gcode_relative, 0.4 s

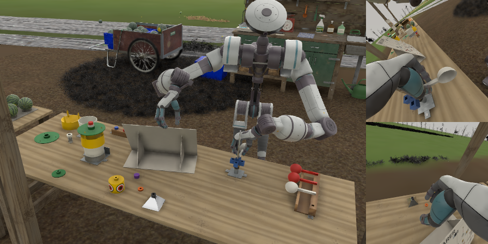R 746 -421 341, 26 27 -93, 70 -71 -1, 50, tips 21 23 153, 30 93 154, 6 93 154. L 551 -55 106, -1 -3 -100, 19 98 -3, 7, tips 22 -43 153, 31 -70 154, 6 -71 154. Base. Camera 2161 -45 1085, -87 -19 -45, -22 98 1

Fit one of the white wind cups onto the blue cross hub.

T1 G91 G1 X0.0 Y0.0 Z0.0 A0.0 B0.0 C0.0 S50.3
T2 G91 G1 X0.0 Y0.0 Z0.0 A0.0 B0.0 C0.0 S10.5
T2 M100 (thumb) -1.2 8.4 1.8
T2 M100 (index) 0.2 -6.3 1.9
T2 M100 (middle) -0.1 -4.5 1.0
